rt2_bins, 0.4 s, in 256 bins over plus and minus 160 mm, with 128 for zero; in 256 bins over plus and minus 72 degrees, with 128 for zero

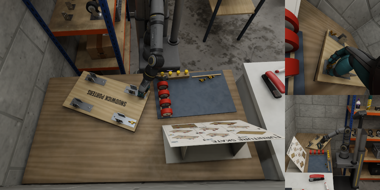R 422 -62 48, -1 0 -100, 70 -71 0, 21, tips 8 21 105, 20 54 105, 6 56 106. Base. Camera 842 -33 890, -44 -4 -90, 1 100 -5

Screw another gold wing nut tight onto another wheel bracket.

0 128 127 128 128 128 107 235 131 130 128 128 128 128 128 127 127 128 128 128
